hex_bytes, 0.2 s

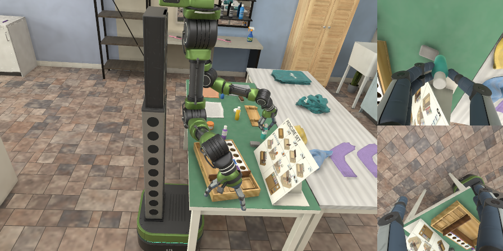R 192 790 689, 0 100 0, -89 0 46, 126, tips 0 -75 146, 12 74 147, -12 74 147. L 542 906 1373, 1 100 0, 97 -1 25, 23, tips 0 22 145, 12 -19 147, -12 -18 146. Base. Camera 1866, 4 56 83, 100 -7 0

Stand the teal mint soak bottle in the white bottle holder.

8008008008008008000008008008008008008008008008007AC6277D3800800800EEB800800800800800800800800800800800800
